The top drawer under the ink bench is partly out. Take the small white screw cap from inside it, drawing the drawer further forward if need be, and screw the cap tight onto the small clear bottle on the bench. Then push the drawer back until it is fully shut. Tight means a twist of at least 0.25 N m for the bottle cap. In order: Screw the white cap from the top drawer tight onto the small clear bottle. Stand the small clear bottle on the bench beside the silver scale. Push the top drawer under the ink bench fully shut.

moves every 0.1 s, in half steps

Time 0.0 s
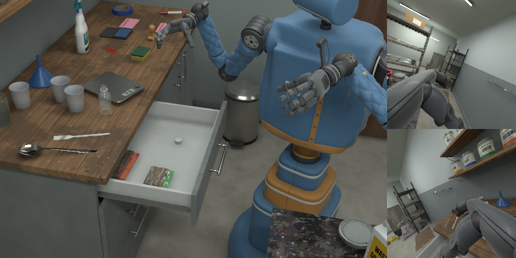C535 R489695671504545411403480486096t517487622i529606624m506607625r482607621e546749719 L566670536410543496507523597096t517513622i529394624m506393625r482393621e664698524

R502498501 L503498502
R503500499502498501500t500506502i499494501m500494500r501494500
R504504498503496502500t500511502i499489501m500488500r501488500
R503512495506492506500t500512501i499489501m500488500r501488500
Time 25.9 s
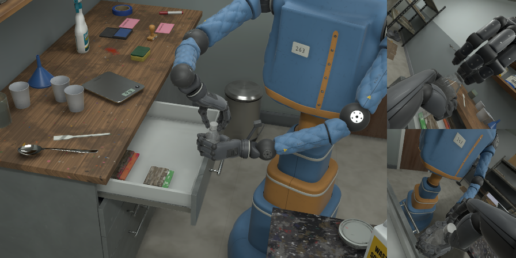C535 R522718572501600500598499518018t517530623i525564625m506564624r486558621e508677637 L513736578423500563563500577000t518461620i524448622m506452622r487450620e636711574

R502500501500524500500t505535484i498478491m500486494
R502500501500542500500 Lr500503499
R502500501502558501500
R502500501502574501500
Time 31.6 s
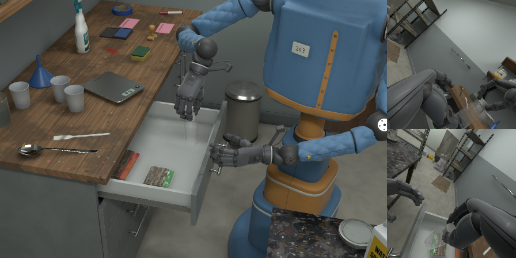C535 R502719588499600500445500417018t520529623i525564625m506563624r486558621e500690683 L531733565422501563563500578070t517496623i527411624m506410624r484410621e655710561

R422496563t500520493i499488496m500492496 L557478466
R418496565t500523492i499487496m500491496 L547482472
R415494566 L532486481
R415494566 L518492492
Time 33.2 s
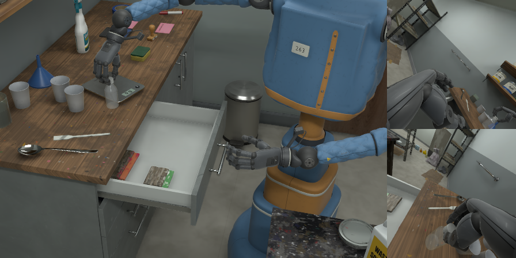C535 R428720644500600500444500417018t518529623i525564625m506564624r486558621e498662714 L541729558423500563563500577070t517496623i527411624m506410624r484410621e666707554

R473524526t500523492m500490496
R486524515
R496518507
R501512503
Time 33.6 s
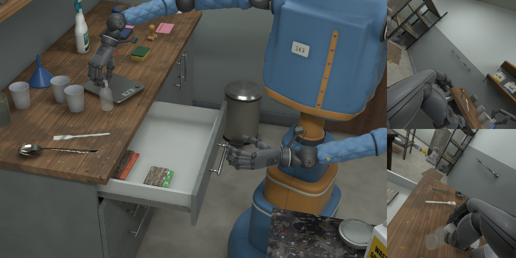C535 R423725648500600500445500417019t516529623i525564625m506565625r486558621e498667711 L541729558423500563563500577070t517496623i527411624m506410624r484410621e666707554

R503506502
R504502500
hold
hold
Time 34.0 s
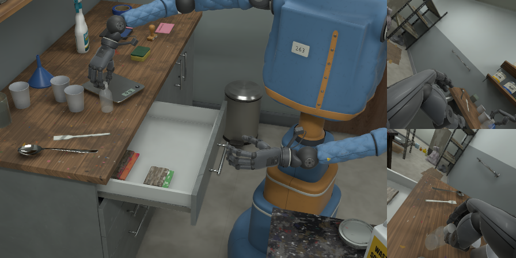C535 R423727648500600500445500417019t516529623i525563625m506565625r486558621e498668711 L541729558423500563563500577070t517496623i527411624m506410624r484410621e666707554

Rt504522492m500488495
hold
hold
hold
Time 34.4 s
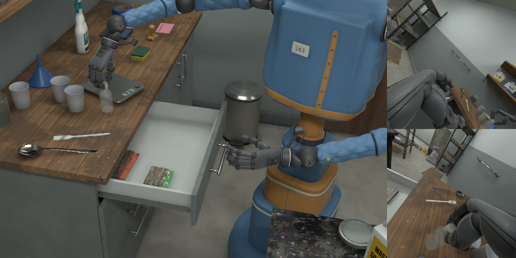C535 R423727648500600500445500417018t517529623i525564625m506565624r486558621e498668711 L541729558423500563563500577070t517496623i527411624m506410624r484410621e666707554

hold
R504498505
R506498506t502517495i500490497m500491497
R507498504t501506499i500497499m500497499
Rt500499500i500501500m500501500r500501500
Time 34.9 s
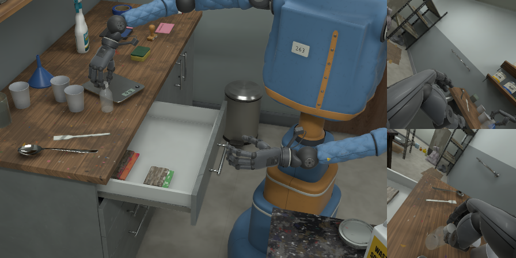C535 R423727648500600500445500417019t517529623i525564625m506565625r486558621e498668711 L541729558423500563563500577070t517496623i527411624m506410624r484410621e666707554

Rt500499500i500501500r500502500
Rt500499500i500502500m500502500r500503500
Rt500498500i500502500m500502500r500503500
Rt500495500i501507500m500506500r499507500
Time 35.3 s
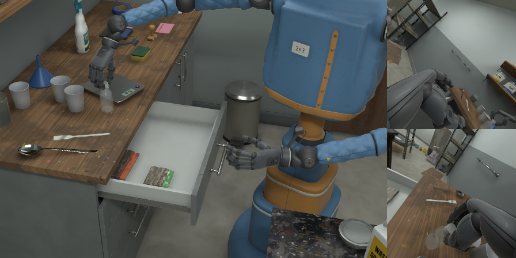C535 R423727648500600500445500417024t517526623i525566625m506567625r486561621e498668711 L541729558423500563563500577070t517496623i527411624m506410624r484410621e666707554

Rt500488500i501512500m500512500r499512500
Rm500510500
Rt500494500m500506500r499511500
Rt500498500m500501500r499508500
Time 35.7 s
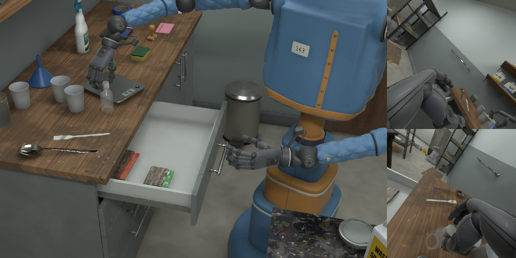C535 R423727648500600500445500417046t517516623i526578625m506578625r485573621e498668711 L541729558423500563563500577070t517496623i527411624m506410624r484410621e666707554

hold
hold
hold
hold
R503490502
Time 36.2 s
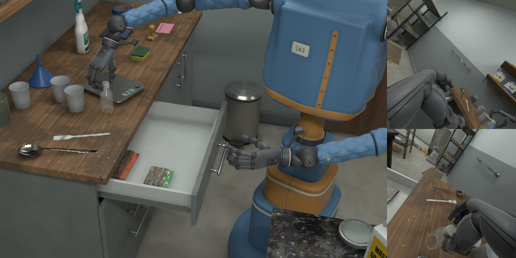C535 R423727648500600500445500417046t517515623i526578625m506578625r485579621e498668711 L541729558423500563563500577070t517496623i527411624m506410624r484410621e666707554

R504484500
R510472499
R517462498499502502500
R536460493501506503500
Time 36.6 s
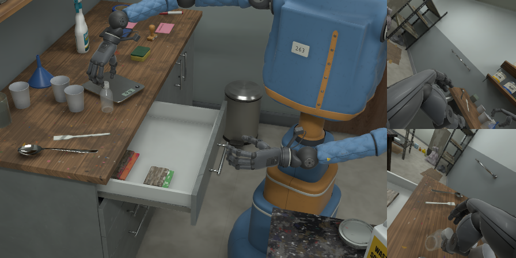C535 R424722648499600500444500417046t517515623i526578625m506578625r485579621e498664714 L541729558423500563563500577070t517496623i527411624m506410624r484410621e666707554

R558466488501508503500
R578480481501512503500
R594494474499514502500e511408518
R602506464499512502500e508442507
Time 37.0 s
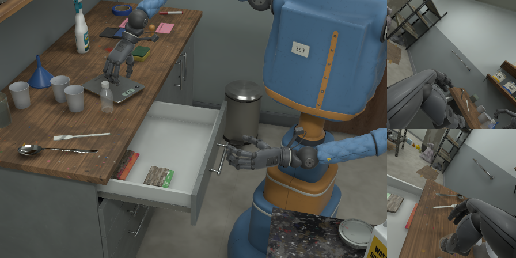C535 R443719643496600501436499423046t517515623i526578625m506578625r485579621e500643720 L542729558423500563563500577070t517496623i527411624m506410624r484410621e666708554

R602516460499510502500e504482505
R601524457499510502500
R600528456497512501500
R598530455499512502500
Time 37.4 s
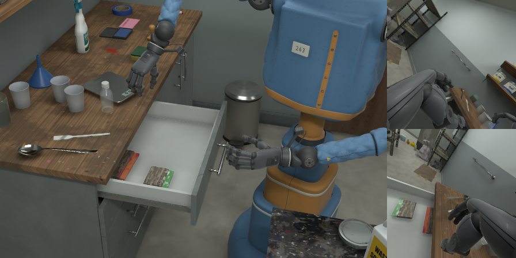C535 R465725633495600501430498428046t517515623i526578625m506578625r485579621e500644720 L541729558423500563563500577070t517496623i527411624m506410624r484410621e666707554

R597528453498510503500
R597528452498510503500
R598528455501510503500
R598528455501510503500
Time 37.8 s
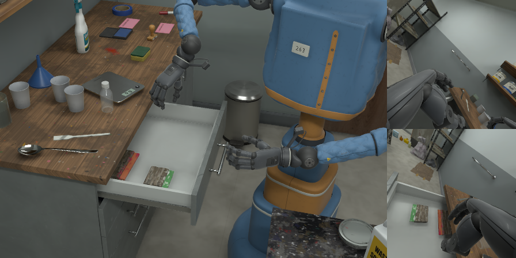C535 R486732623493600501425495434046t517515623i526578625m506578625r485579621e500664716 L541729558423500563563500577070t517496623i527411624m506410624r484410621e666707554

R596530454501510503500
R596532454501510503500
R598530455501508503500
R600530456501508503500
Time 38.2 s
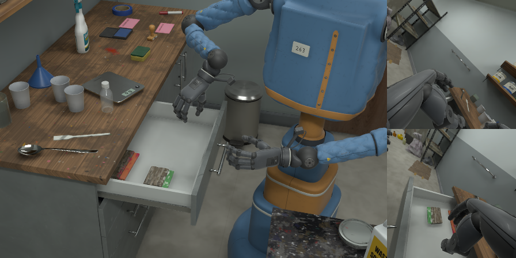C535 R507739612491600502421494439046t517515623i526578625m506578625r485579621e506691704 L541729558423500563563500577070t517496623i527411624m506410624r484410621e666707554

R600530456499510502500e546592421
R599530454499510502500e553582417
R597530452501510503500e560574417
R598530455501510503500e566564418
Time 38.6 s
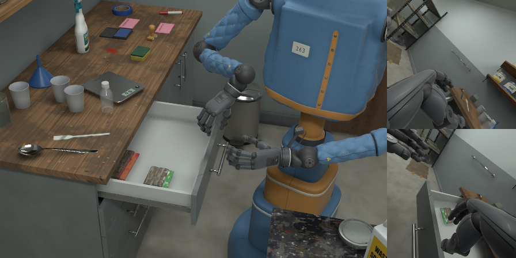C535 R528746602489599502416492446046t517515623i526578625m506578625r485579621e518710686 L542729558423500563563500577070t517496623i527411624m506410624r484410621e666707554

R597532457501508503500
R594534458499508502500
R588538461499508502500
R572548468501508503500
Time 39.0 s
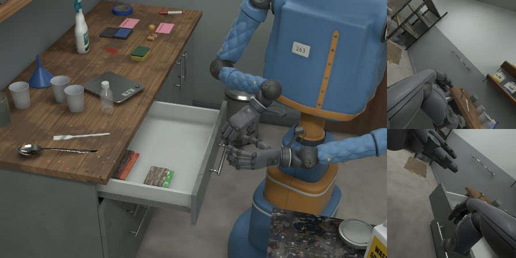C535 R548755592487599503413490452046t517515623i526578625m506578625r485579621e534721671 L542729558423500563563500577070t517496623i527411624m506410624r484410621e666708554

R553560477499506502500e548518470
R533574487499504502500e532512489
R516586496e526510499
R507590500498502499500e521508503
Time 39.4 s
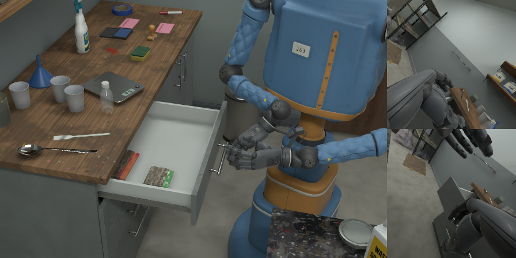C535 R554770590486599504412489454046t517515623i526578625m506578625r485579621e543724668 L542729558423500563563500577070t517496623i527411624m506410624r484410621e666708554

R502586501498502499500e520506502
R493574505e513504501
R483558506500502500500e503502502
R470538508499504502500
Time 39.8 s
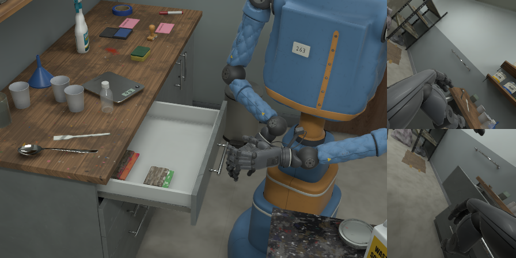C535 R552788590486599504411489456046t517515623i526578625m506578625r485579621e546725668 L542729558423500563563500577070t517496623i527411624m506410624r484410621e666708554

R460522509498506503500
R452510511500510504500
R444504513499514506500
R425504517499518509500
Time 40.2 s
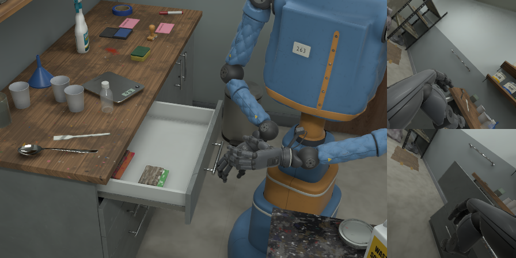C535 R541791592482598504408485463046t517515623i526578625m506578625r485576621e544725669 L542729558423500563563500577070t517496623i527411624m506410624r484410621e666708554

R419504515498522511500
R418502514497526512500r500503499e483492490
R415502515496526514500
R411500513496526514500r500504500
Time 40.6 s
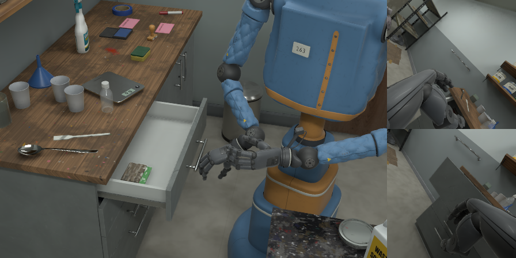C535 R525792594475597506405477478046t517515623i526578625m506578625r485576620e541723668 L542729558423500563563500577070t517496623i527411624m506410624r484410621e666708554

R410500515495526513500
R410500515494526515500
R410500515494526515500r500504500
R413500514494526515500
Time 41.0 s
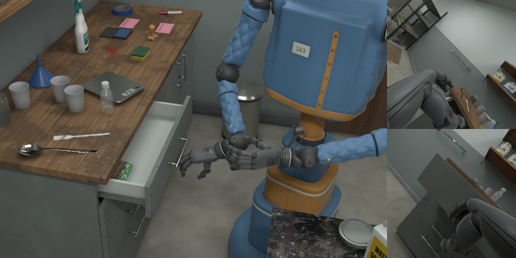C535 R506793596466594508406466497046t517515623i526578625m506578625r485578621e539722664 L542729558423500563563500577070t517496623i527411624m506410624r484410621e666708554

R413498514494524515500
R413498514493520512500e482482467
R414498517494518510500m500502500e480480467
R417496519495516509500m500503500r500499500
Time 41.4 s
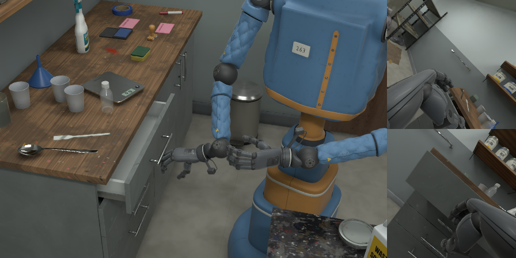C535 R485793599458590510411457515045t517515623i526578625m506576624r484581621e537719657 L542729558423500563563500577070t517496623i527411624m506410624r484410621e666707554

R423496517496512507500m500504500r500498500
R434496515497508505500
R446494513498506503500m500505500r500498500
R462494510
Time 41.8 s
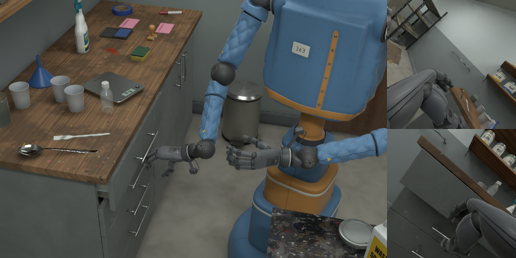C535 R472793602456589511413454521046t517515623i526578625m506578624r485579621e534716652 L542729558423500563563500577070t517496623i527411624m506410624r484410621e666708554

R472496509
R483496506
R491496504
R496496502
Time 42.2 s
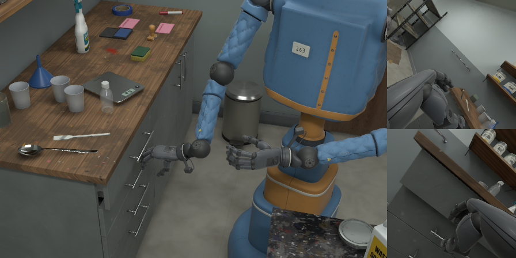C535 R468793603456589511414454521047t517515623i526578625m506579624r485578621e533715651 L542729558423500563563500577070t517496623i527411624m506410624r484410621e666708554

hold
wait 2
R496496502m500502501
R491496504
R488496505m500502501
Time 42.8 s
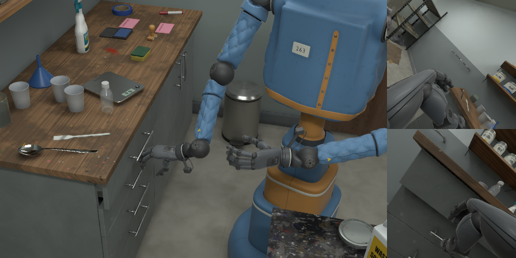C535 R468793603456589511414454521046t517515623i526578625m506578625r485578621e533714651 L542729558423500563563500577070t517496623i527411624m506410624r484410621e666708554

R488496505
R490496506
R491496504m500501500
R491496504
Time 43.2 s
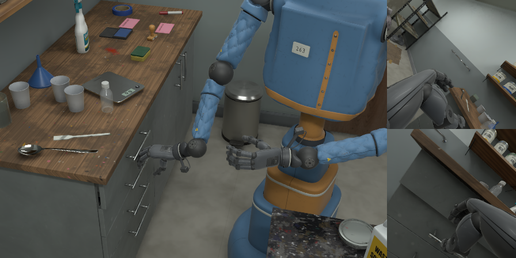C535 R465793604456589512414454521047t517515623i526578625m506579625r485578621e532714650 L542729558423500563563500577070t517496623i527411624m506410624r484410621e666708554

R491496504
R491496504m500499499
R493496505
R494496503
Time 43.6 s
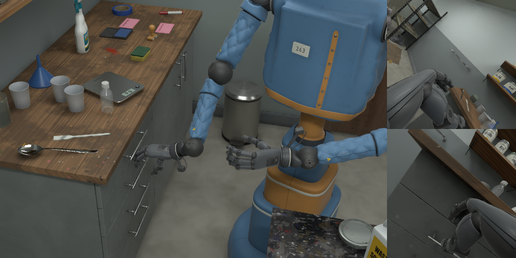C535 R462793604456589511413454521047t517515623i526578625m506579625r485578621e531713649 L542729558423500563563500577070t517496623i527411624m506410624r484410621e666708554

R491496504
R491496504
R487496506
R484498507m500504501 L499498502
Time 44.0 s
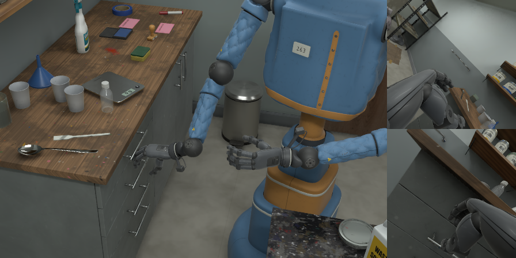C535 R461793604455589511414454521044t517515623i526578625m506574624r485578621e532712648 L542729558423500563563500577070t517496623i527411624m506410624r484410621e666708554

R501498503500500500500 L499498502
Rm500507501
Rm500506501
hold
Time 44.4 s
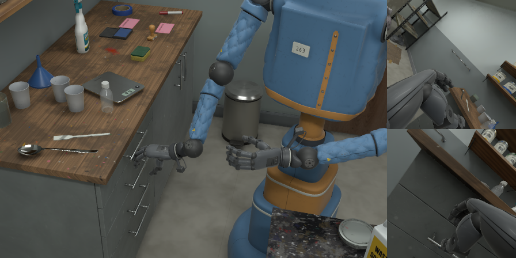C535 R461793604455588511414453521046t517515623i526578625m506577625r485578621e532713648 L542729558423500563563500577070t517496623i527411624m506410624r484410621e666707554

hold
Rm500505500
hold
R503494502
R512490500
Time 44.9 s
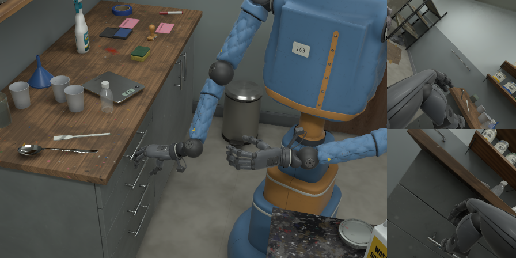C535 R462793604455589511414454521047t517515623i526578625m506579625r485578621e532713648 L542729558423500563563500577070t517496623i527411624m506410624r484410621e666707554

R527486497
R546482492m500499500
R558476488m500497499
R565476484498500499500
